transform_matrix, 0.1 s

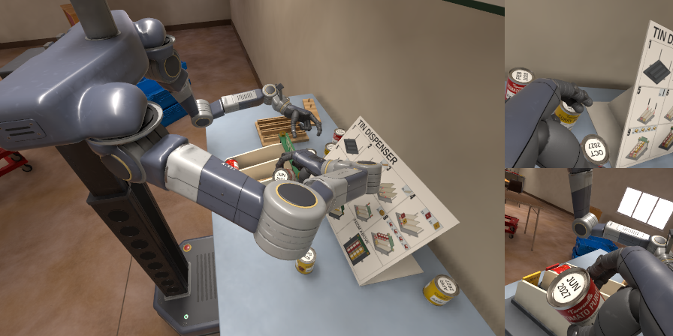R 406 -97 182, -50 30 -82, -29 83 48, 47, tips 15 12 124, 24 74 125, 6 74 125, -11 43 56, -22 42 51. L 564 150 135, -4 -88 -47, -100 6 -2, 81, tips 15 1 124, 24 -95 125, 6 -95 125, -10 -40 66, -21 -39 60. Base. Camera 247 -596 720, 9 71 -69, 98 -17 -5
right matrix: -0.820 -0.288 -0.495 0.406 -0.472 0.829 0.300 -0.097 0.324 0.480 -0.815 0.182; gripper: 0.047; thumb: 0.015 0.012 0.124; index: 0.024 0.074 0.125; middle: 0.006 0.074 0.125; ring: -0.011 0.043 0.056; little: -0.022 0.042 0.051
left matrix: -0.045 -0.998 -0.038 0.564 -0.470 0.055 -0.881 0.150 0.881 -0.022 -0.472 0.135; gripper: 0.081; thumb: 0.015 0.001 0.124; index: 0.024 -0.095 0.125; middle: 0.006 -0.095 0.125; ring: -0.010 -0.040 0.066; little: -0.021 -0.039 0.060
base: 0.000 0.000 0.000

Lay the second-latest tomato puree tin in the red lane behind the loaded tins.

right matrix: -0.793 -0.422 -0.439 0.397 -0.570 0.767 0.293 -0.072 0.213 0.483 -0.849 0.183; gripper: 0.032; thumb: 0.017 0.036 0.120; index: 0.023 0.062 0.123; middle: 0.005 0.063 0.122; ring: -0.010 0.043 0.056; little: -0.022 0.042 0.050
left matrix: -0.007 -1.000 -0.008 0.567 -0.394 0.010 -0.919 0.148 0.919 -0.003 -0.394 0.097
